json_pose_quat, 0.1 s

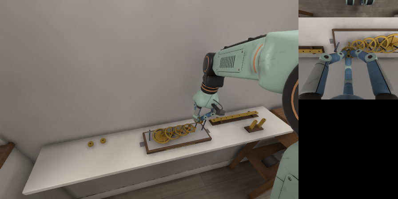R 408 -121 125, 0 -1 -100, 51 86 -1, 8, tips 0 -12 146, 12 7 146, -9 6 146. Base. Camera 65 191 558, 75 -18 -63, -23 -97 0
{"arm": {"position": [0.408, -0.121, 0.125], "rotation": [0.000, -0.262, -0.965, 0.003], "gripper": 0.008, "thumb": [0.000, -0.012, 0.146], "index": [0.012, 0.007, 0.146], "middle": [-0.009, 0.006, 0.146]}, "base": [0.000, 0.000, 0.000]}

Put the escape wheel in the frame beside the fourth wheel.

{"arm": {"position": [0.408, -0.119, 0.123], "rotation": [0.000, -0.263, -0.965, 0.000], "gripper": 0.000, "thumb": [0.000, -0.001, 0.141], "index": [-0.001, -0.001, 0.138], "middle": [0.004, -0.003, 0.139]}}
